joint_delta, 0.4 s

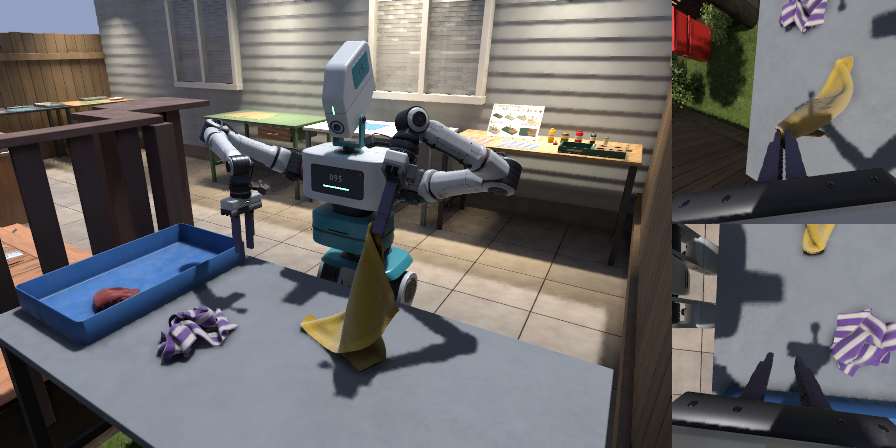R joints 125 42 -116 114 -68 77 -25, 411 -170 159, 4 2 -100, 100 0 4, 39. L joints 134 66 -95 104 -83 94 -36, 490 344 360, 52 -2 -85, -82 -27 -50, 5. Torso joints 306. Base. Camera 1315 779 739, -77 -52 -37, -55 83 -1

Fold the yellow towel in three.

R470427512471500480541497 L500500500499501500497495 B500500500
